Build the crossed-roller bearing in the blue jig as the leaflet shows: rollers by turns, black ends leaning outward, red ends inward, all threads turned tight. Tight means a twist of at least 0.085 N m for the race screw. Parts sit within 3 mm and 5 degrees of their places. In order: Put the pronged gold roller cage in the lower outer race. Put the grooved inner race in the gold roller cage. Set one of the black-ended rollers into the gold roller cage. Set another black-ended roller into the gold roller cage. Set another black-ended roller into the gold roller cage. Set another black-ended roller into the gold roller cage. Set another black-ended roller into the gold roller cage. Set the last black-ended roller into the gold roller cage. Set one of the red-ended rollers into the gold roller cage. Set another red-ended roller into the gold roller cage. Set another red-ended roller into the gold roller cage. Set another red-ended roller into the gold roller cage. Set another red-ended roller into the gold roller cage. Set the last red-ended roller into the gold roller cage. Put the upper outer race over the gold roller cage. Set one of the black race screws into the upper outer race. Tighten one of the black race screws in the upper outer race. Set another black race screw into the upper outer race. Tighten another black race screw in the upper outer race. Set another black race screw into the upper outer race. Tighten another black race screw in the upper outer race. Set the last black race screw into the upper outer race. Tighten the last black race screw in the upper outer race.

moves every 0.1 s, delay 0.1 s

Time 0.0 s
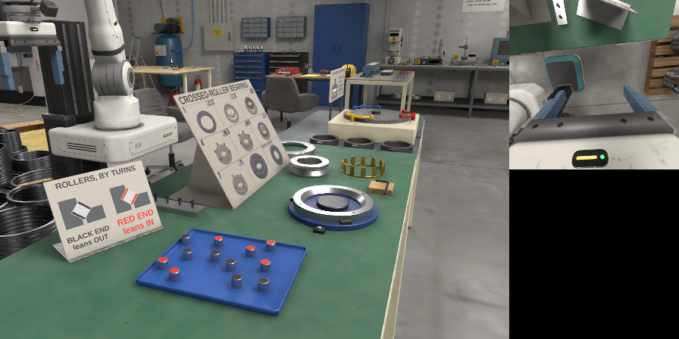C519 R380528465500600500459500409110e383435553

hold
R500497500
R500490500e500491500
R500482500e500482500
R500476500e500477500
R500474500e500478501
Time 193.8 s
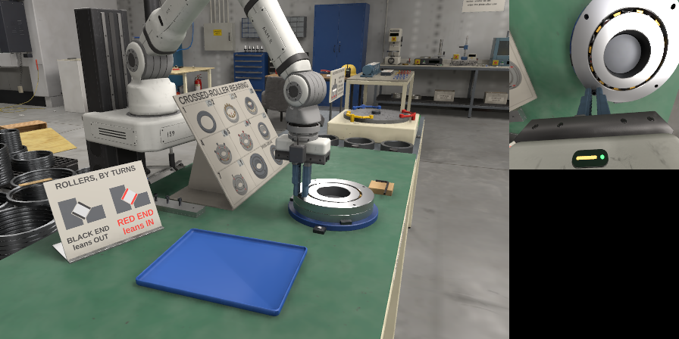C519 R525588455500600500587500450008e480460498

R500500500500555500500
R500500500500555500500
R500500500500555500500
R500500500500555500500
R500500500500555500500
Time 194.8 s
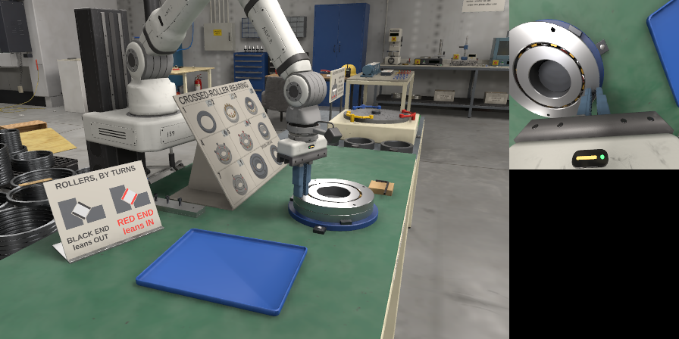C519 R525588455499600500418500443008e480460498

R500500500500555500500
R500500500500555500500
R499500499499556500500
R499500499499556500500
R499500500500555500500
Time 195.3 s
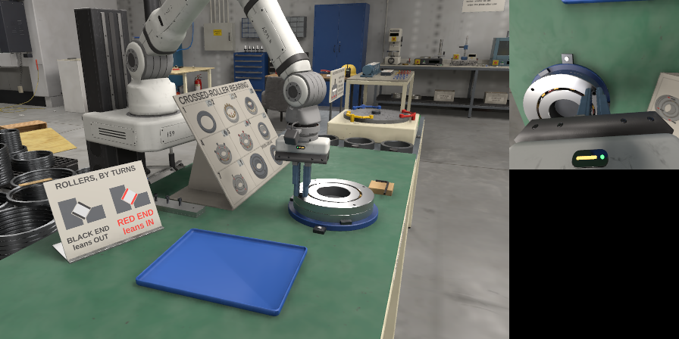C519 R525588455500600500408500539008e480460498

R499500500500555500500
R499500500500555501500
R499500500500555501500
R499500500500555500500
R499500500500556500500
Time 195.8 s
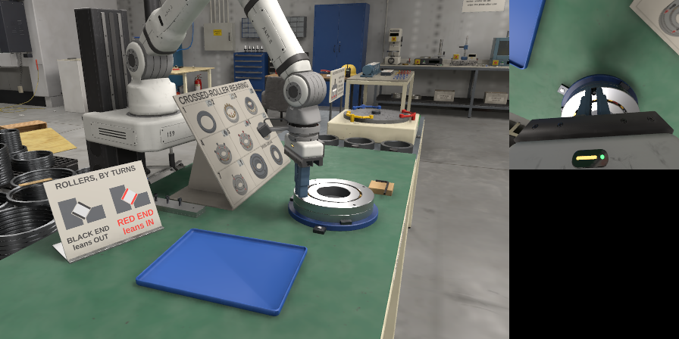C519 R526589455500600500483500599008e480460498

R499500500500552501510
R499500500500533501507
hold
R499500500500502500500
R500500500500496500500
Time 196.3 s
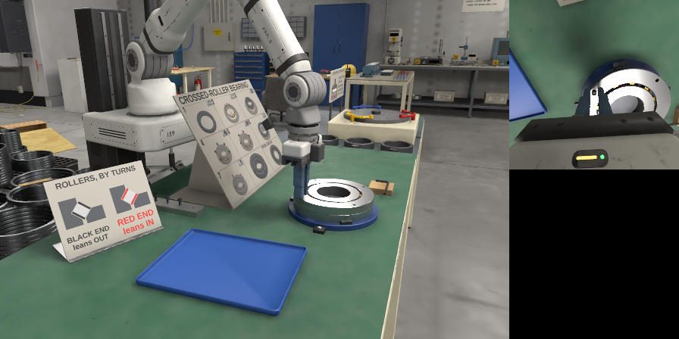C519 R525589455500600500550500586016e480460498

R500500500500478500500
R500500500500457500500
R500499500500447500500
R500499500500445500500
R500500500500445499500
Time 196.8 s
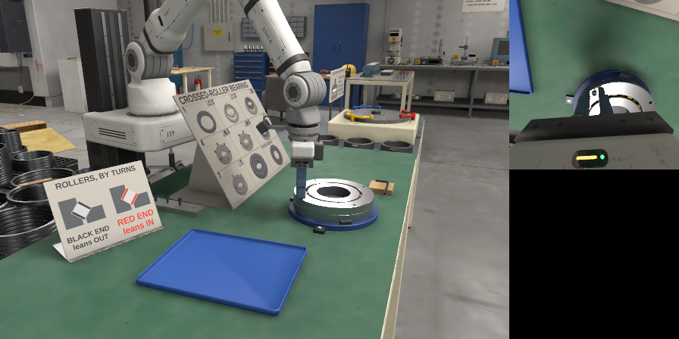C519 R525589455500600500502500600015e480460498

R500500500501445499500
R500500500500445500500
R500500500500444500500
R500500501500444500500
R500499500500445500500
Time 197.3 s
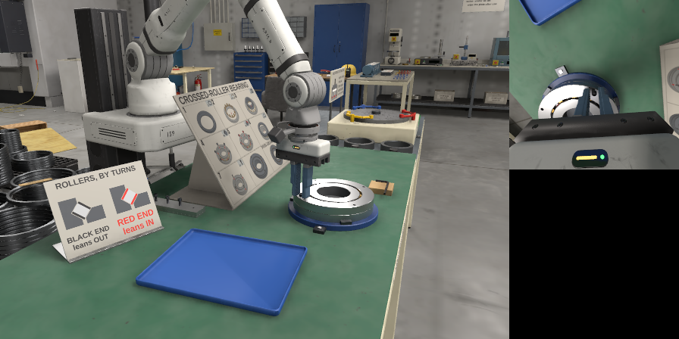C519 R525589455500600500416500555015e480460498

R500499500500445500500
R500500500500445500500
R499500500500445500500
R499500500500445500500
R500499500500444500500
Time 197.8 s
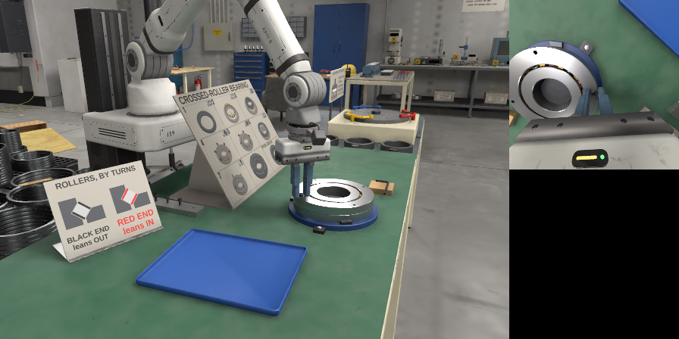C519 R525589455500600500409500459015e480460498

R500500500500444500500
R500500500500445500500
R500500500500445500500
R500500501500445500500
R500500501500445500500
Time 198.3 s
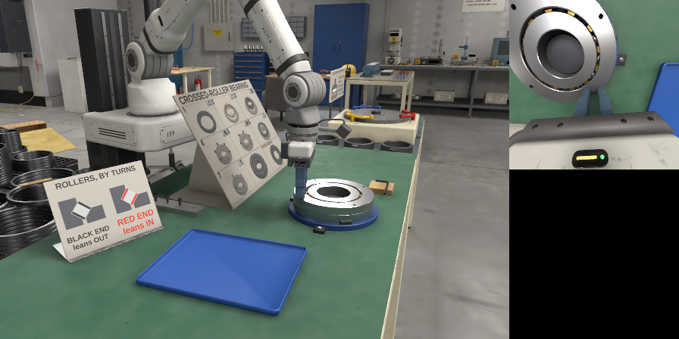C519 R525589455500600500486500401015e480460498

R500500500500445500500
R500499500500444500500
R499499500500444500500
R500500500500445500500
R500500500500445500500
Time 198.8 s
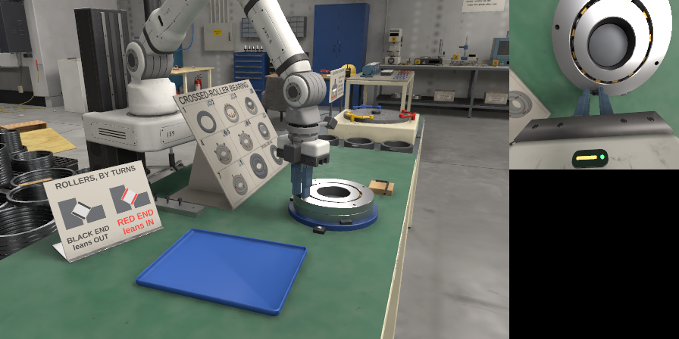C519 R525589455500600500577500436015e480460498

R500500500500448500500
R500499500500467500500
hold
R500500500500498500500
R500500500500500500485
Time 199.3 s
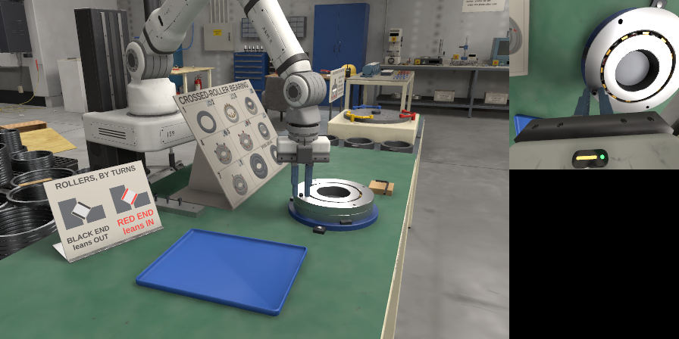C519 R525589455500600500600500499015e480460498

hold
hold
hold
hold
hold
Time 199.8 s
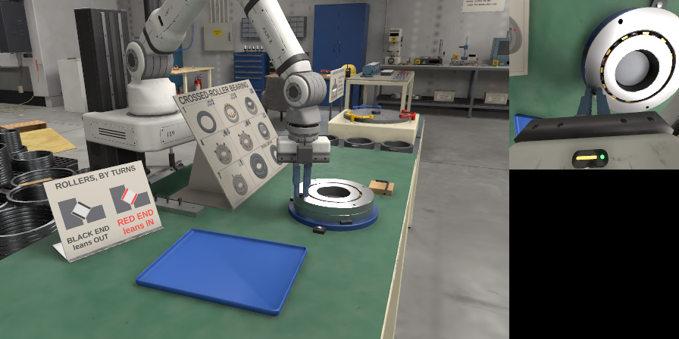C519 R525589455500600500600500500009e480460498

hold
hold
R499500500500522500500
R499500500500545500500
R499500500500555500500
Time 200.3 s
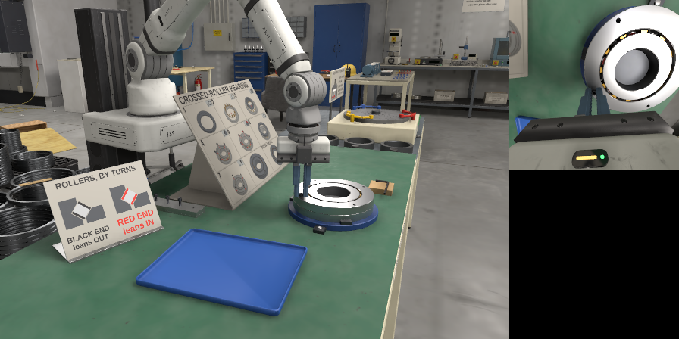C519 R525589455500600500599500488008e480460498

R500500500500555500500
R500500500500555500500
R500500500500555500500
R500500500500555500500
R500500500500555500500
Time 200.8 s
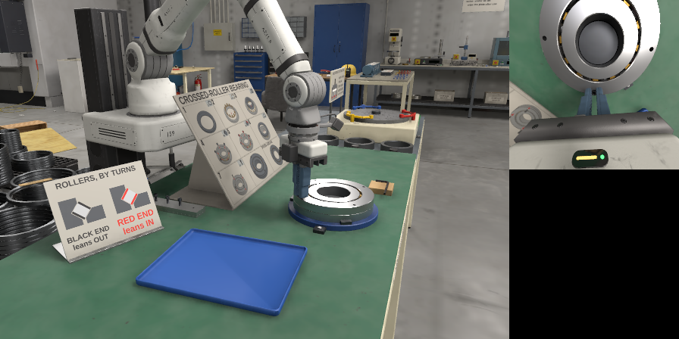C519 R525589455500600500544500410008e480460498

R500500500500555500500
R500500500500556501500
R500500500500556501500
R500500500500555500500
R500500500500555500500
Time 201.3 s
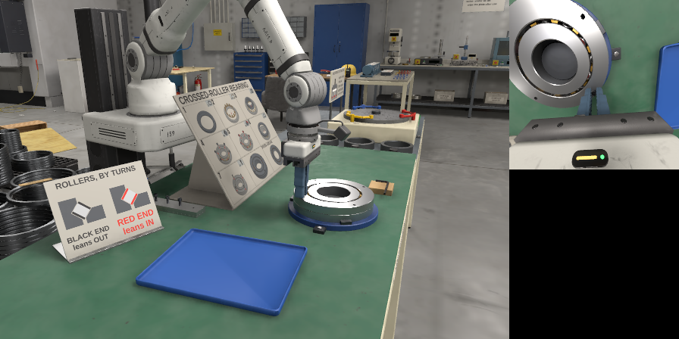C519 R525589455499600500447500415008e480460498

R500500500500555500500
R500500500500555500500
R500500500499555500500
R499500500499556500500
R499500500500556500500
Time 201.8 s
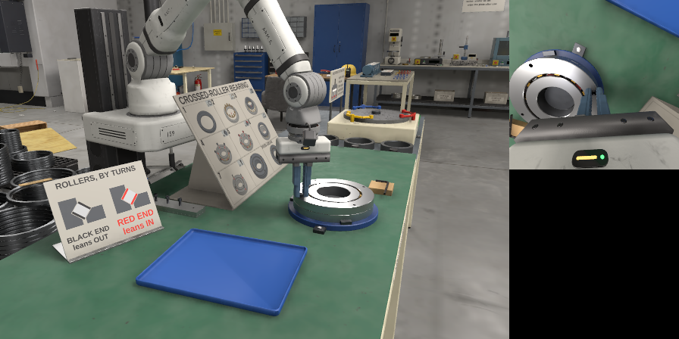C519 R525589455500600500400500499008e480460498

R499500500500555500500
R499500500500555500500
R499500500500555500500
R499500500500555500500
R499500500500555501500
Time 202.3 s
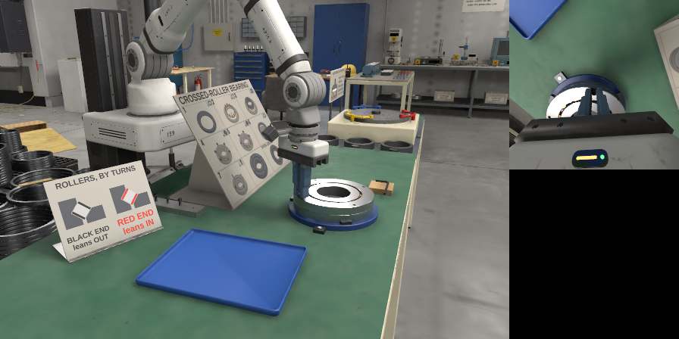C519 R525589455500600500446500584008e480460498

R499500500500556501500
R499500500500556500500
R499500500500552500510
R499500500500533500507
hold
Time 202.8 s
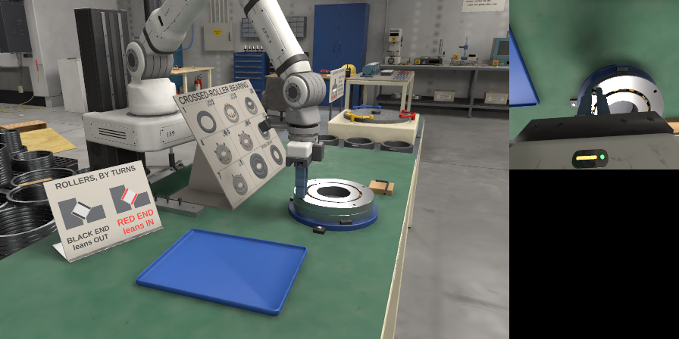C519 R526589455500600500541500591008e480460498

R500499500500502500500
R500499500500496500500
R500500500500477500500
R500500500500457500500
R500500500500447500500
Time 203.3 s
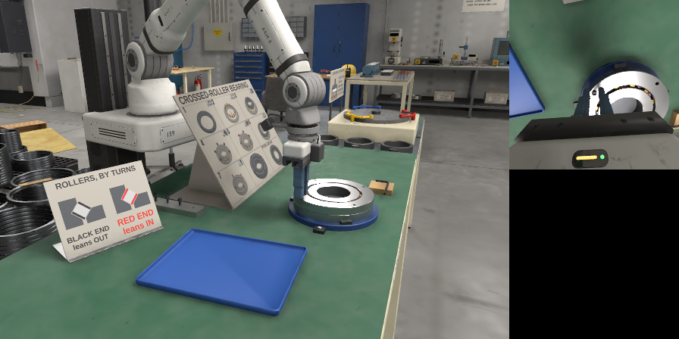C519 R525589455500600500539500592015e480460498

R500500500500445500500
R500500500500445500500
R500499500500445500500
R500499501500445500500
R500500501500445500500
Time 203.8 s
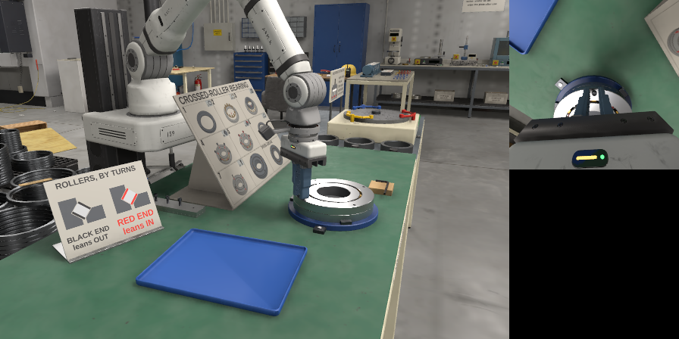C519 R525589455500600500445500583015e480460498

R500500500500444500500
R500500500501444500500
R499499500501445500500
R499500500500445500500
R500500500500445500500
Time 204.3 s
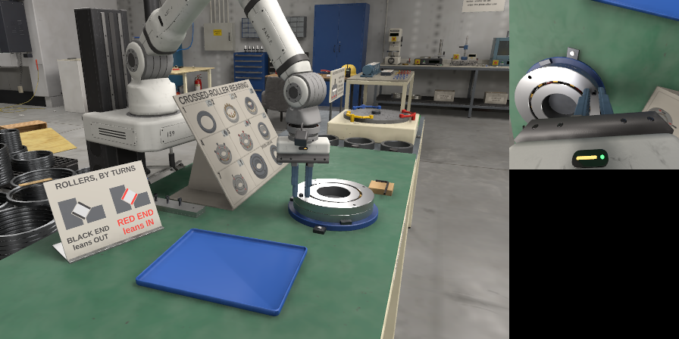C519 R525589455500600500400500498015e480460498

R500500500500445500500
R500500500500445500500
R500499500500445499500
R500499500500444500500
R500500500500444500500
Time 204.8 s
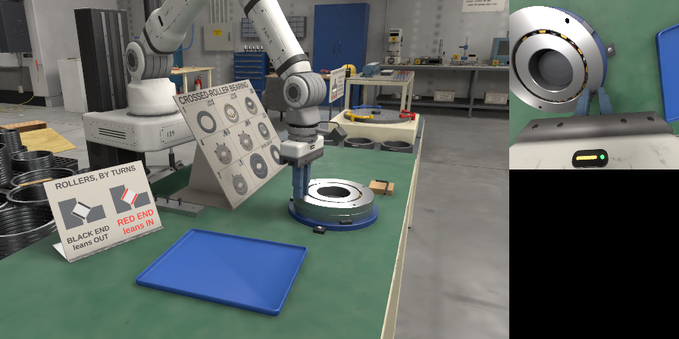C519 R525589455500600500448500414015e480460498

R500500500500445500500
R500500500500445500500
R499500500500445500500
R500500500500445500500
R500500500500445500500
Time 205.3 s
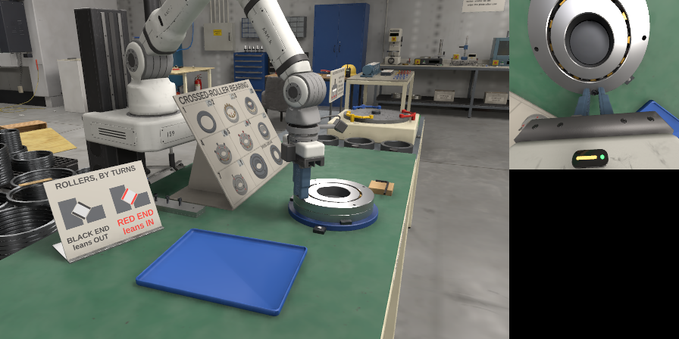C519 R525589455500600500545500411015e480460498

R500499500500444500500
R500499501500444500500
R500500500500449500500
R500500500500467500500
hold
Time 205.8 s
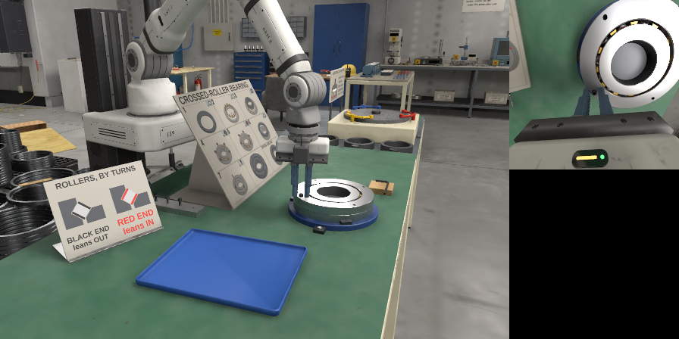C519 R525589455500600500599500488015e480460498

hold
R499500500500500500484
R500500500
hold
hold
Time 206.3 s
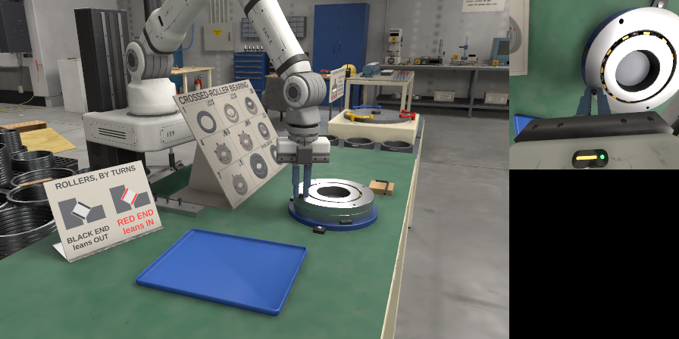C519 R525589455500600500600500500009e480460498

hold
hold
R499500500500523500500
R499500500500545500500
R499500500500554500500
R500500500500555500500
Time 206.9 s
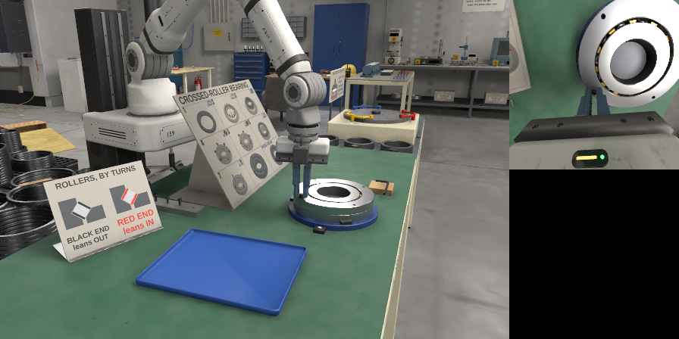C519 R525589455500600500595500469009e480460498

R500500500500556500500
R500500500500555500500
R500500500500555500500
R500500500500555500500
R500500500500555500500
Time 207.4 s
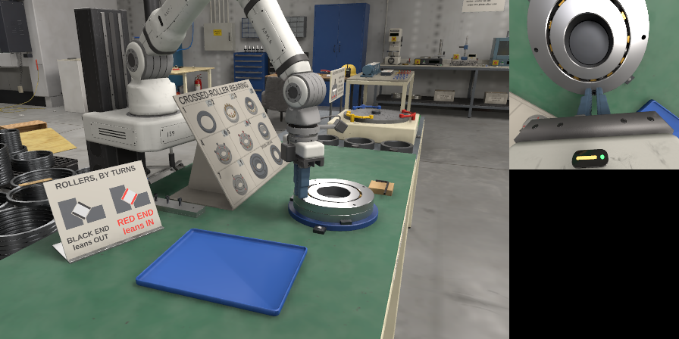C519 R525589455500600500525500403009e480460498

R500500500500555500500
R500500500500556500500
R500500500500556500500
R500500500500555500500
R500500500500555501500
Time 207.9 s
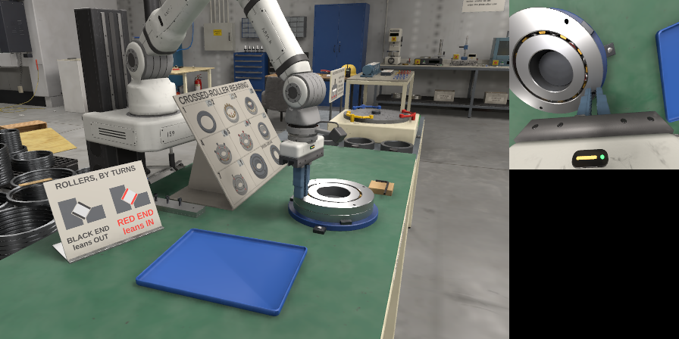C519 R525589455500600500431500428009e480460498

R500500500500555501500
R499500500500555500500
R499500500500556500500
R499500500500556500500
R499500500500555500500
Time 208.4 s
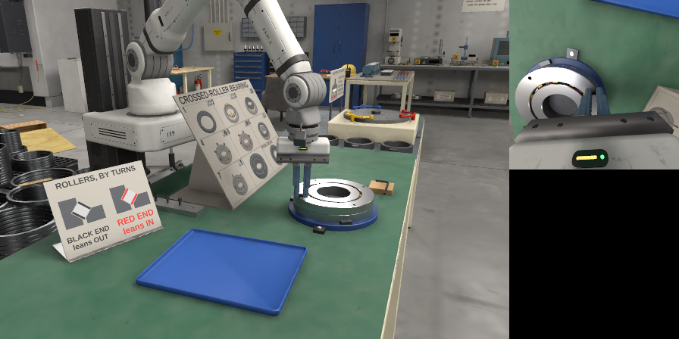C519 R525589455500600500402500519009e480460498

R499500500500555500500
R499500500500555501500
R499500500500555501500
R499500500500555501500
R499500500500556500500
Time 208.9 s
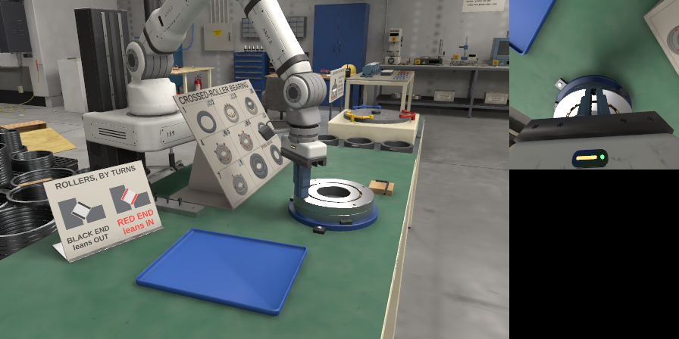C519 R525589455500600500464500593009e480460498

R499500500500556500500
R499500500500551501510
R499500500500533501507
hold
R500499500
